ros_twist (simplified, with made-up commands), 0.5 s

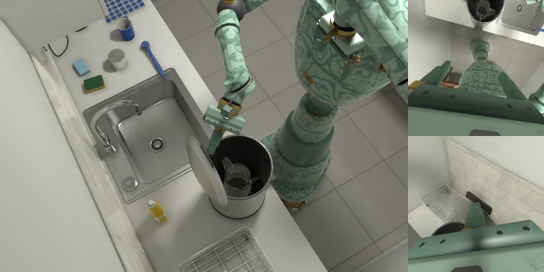R 611 132 609, 73 46 -51, 66 -66 35, 0. L 249 140 809, 0 0 -100, 0 -100 0, 110. Camera 776 520 1678, -14 -37 -92, -87 48 -6

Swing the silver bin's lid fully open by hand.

right_twist: {linear: {x: 0.061, y: -0.002, z: 0.005}, angular: {x: 0.01, y: -0.01, z: -0.02}}
right_gripper: {position: 0.000}
left_twist: {linear: {x: 0.000, y: 0.000, z: 0.000}, angular: {x: 0.00, y: 0.00, z: 0.00}}
left_gripper: {position: 0.110}
